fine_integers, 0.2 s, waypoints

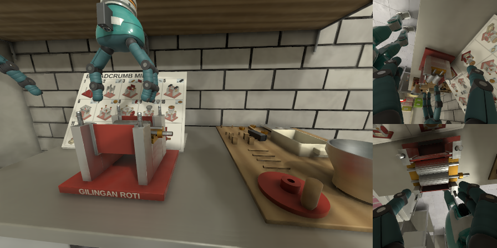R 481 1 184, -12 7 -99, -49 -87 0, 95, tips 0 -57 145, 12 55 147, -12 55 147. L 516 204 195, -6 -42 -91, 99 -13 0, 126, tips 0 75 146, 12 -74 147, -12 -74 147. Base. Head -20 14. Camera 196 -32 186, 91 -33 -24, -34 -94 0
48107,88,18377,-29985,7900,2116,9496,0,-5709,14535,1151,5505,14678,-1152,5489,14669,51607,20406,19481,21193,18585,-4680,12610,0,7492,14554,1151,-7380,14662,-1152,-7436,14679,0,0,0,-3485,2447

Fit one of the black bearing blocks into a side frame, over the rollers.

48218,-483,18379,-29988,7898,2104,8862,0,-4909,14535,1151,5074,14676,-1151,4989,14669,51596,20406,19531,21193,18579,-4671,12579,0,7493,14551,1151,-7444,14642,-1152,-7344,14699,9,6,-3,-3485,2442
